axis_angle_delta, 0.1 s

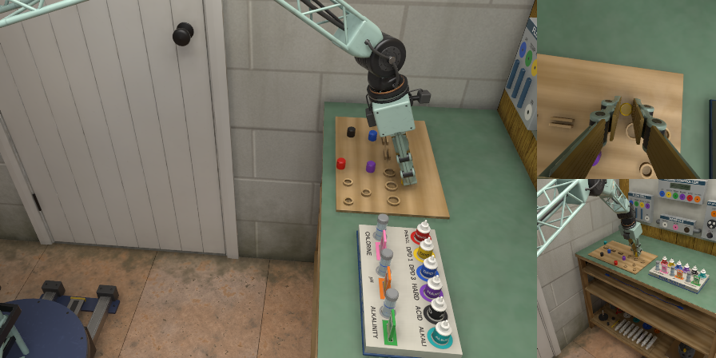R 1125 323 45, 34 0 -94, 1 -100 0, 22. Camera 887 -667 821, -9 76 -64, 99 11 0

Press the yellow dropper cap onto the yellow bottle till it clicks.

position: 0.0 0.0 0.0; gripper: 0.0
